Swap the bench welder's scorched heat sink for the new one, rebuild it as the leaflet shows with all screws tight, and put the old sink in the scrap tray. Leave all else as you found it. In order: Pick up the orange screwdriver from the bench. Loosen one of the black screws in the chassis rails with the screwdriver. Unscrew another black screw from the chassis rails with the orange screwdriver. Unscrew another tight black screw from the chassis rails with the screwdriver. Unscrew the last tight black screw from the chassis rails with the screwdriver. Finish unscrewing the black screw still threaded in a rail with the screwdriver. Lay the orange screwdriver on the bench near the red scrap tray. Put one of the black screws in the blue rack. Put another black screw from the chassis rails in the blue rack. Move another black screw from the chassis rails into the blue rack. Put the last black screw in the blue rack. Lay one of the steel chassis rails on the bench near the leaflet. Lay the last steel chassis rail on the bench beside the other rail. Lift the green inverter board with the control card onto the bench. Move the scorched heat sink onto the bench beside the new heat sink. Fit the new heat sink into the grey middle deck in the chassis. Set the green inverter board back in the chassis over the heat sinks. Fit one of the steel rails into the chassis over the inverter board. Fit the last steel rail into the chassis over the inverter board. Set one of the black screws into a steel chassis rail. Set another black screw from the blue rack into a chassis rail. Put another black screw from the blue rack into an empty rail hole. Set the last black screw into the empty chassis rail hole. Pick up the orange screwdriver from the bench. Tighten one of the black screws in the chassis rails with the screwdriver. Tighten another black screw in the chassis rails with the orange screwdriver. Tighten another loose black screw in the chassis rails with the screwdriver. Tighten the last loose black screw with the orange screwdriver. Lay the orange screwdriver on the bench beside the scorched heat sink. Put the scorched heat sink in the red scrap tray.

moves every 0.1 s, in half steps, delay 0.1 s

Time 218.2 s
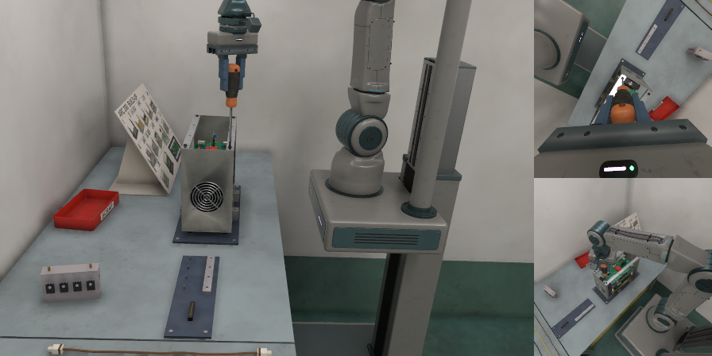C522 R482560537501600499428500430031e565495566

hold
hold
R501502498500478500500
R503502500500456500500
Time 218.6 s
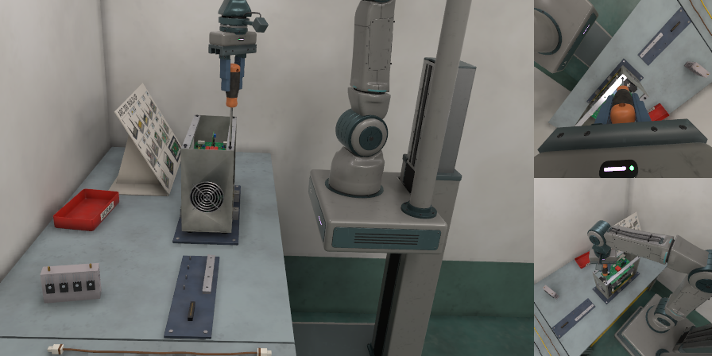C522 R482560537501600499437500423031e565495566

R502502501501448498500
R500504500500450497500
R500504500500468497500
hold
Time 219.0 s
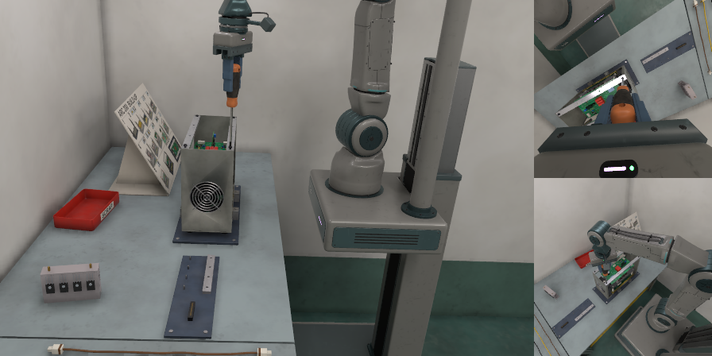C522 R482560537502600499468500405031e565495566

R500504500500498500500
hold
hold
R500504500500462500500
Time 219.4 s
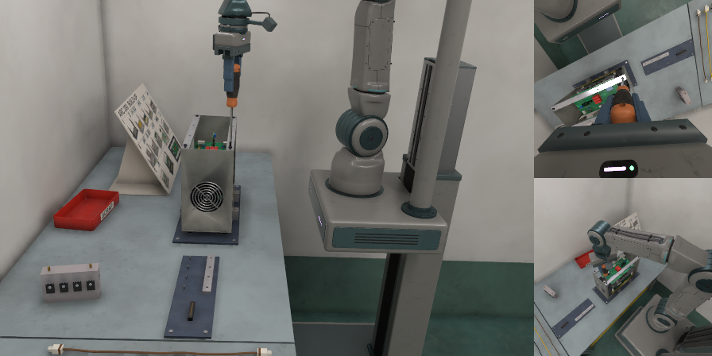C522 R482560537502600499470500405031e565495566

R500502500500430500500
R500502500500448500500
R500502500500480500500
hold
